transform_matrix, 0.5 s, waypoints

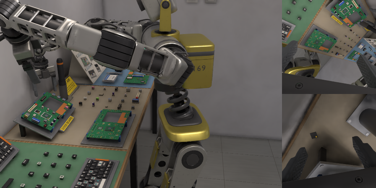R 551 -344 931, -3 4 -100, -86 -51 1, 83. L 474 180 1243, -9 -54 -83, 16 -83 53, 110. Base. Camera 263 1163 1569, -10 -91 -41, -99 12 -2
right matrix: 0.514 -0.857 -0.034 0.551 -0.856 -0.515 0.042 -0.344 -0.054 0.008 -0.999 0.931; gripper: 0.083
left matrix: 0.982 0.165 -0.093 0.474 0.089 -0.835 -0.543 0.180 -0.167 0.525 -0.834 1.243; gripper: 0.110
base: 0.000 0.000 0.000

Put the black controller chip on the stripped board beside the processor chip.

right matrix: 0.615 -0.788 -0.034 0.561 -0.787 -0.616 0.041 -0.345 -0.053 0.001 -0.999 0.862
left matrix: 0.982 0.165 -0.093 0.474 0.089 -0.835 -0.544 0.180 -0.167 0.526 -0.834 1.243
